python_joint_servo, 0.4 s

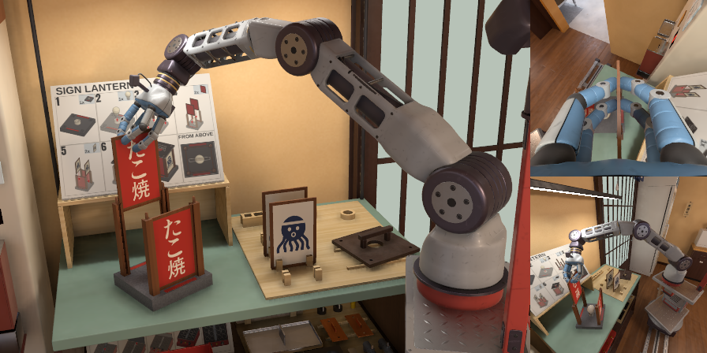R joints 29 51 53 46 75 -5, 986 -214 1164, 41 57 -71, 81 -59 0, 0, tips 18 -7 146, 18 7 147, -18 7 146, -18 -7 145. Torso joints 483. Base. Camera 371 1147 1621, 20 -91 -36, -98 -20 -3
arm.servo_j([0.510, 0.899, 0.918, 0.805, 1.313, -0.092])
arm.gripper.move(0.000)
arm.move_thumb(0.018, -0.007, 0.146)
arm.move_index(0.018, 0.007, 0.147)
arm.move_middle(-0.018, 0.007, 0.146)
arm.move_ring(-0.018, -0.007, 0.145)
torso.move(0.483)
base.move(0.000, 0.000, 0.000)

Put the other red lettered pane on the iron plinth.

arm.servo_j([0.510, 0.940, 1.000, 0.833, 1.229, -0.187])
arm.gripper.move(0.001)
arm.move_thumb(0.018, 0.009, 0.139)
arm.move_index(0.018, -0.016, 0.134)
arm.move_middle(-0.018, -0.014, 0.135)
arm.move_ring(-0.018, 0.014, 0.134)
